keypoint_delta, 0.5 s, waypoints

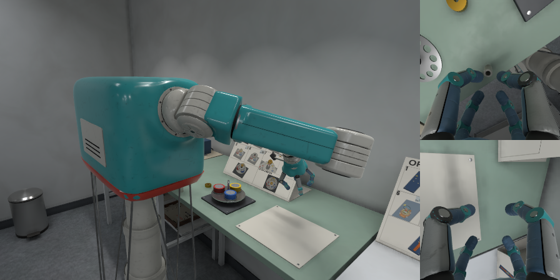R 325 395 844, 33 90 27, 94 -29 -18, 59, tips 0 -36 123, 37 0 123, 0 36 123, -36 0 123. L -124 449 1068, 2 100 -1, 71 -2 -71, 31, tips 0 22 123, 22 0 123, 0 -22 123, -22 0 123. Base. Camera 532, 0 26 97, 100 0 0

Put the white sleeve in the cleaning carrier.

R501500500495502501503499500t500500500i500500500m500500500r500500500 L500528498499499500496499498t500500500i500500500m500500500r500500500 B500500500
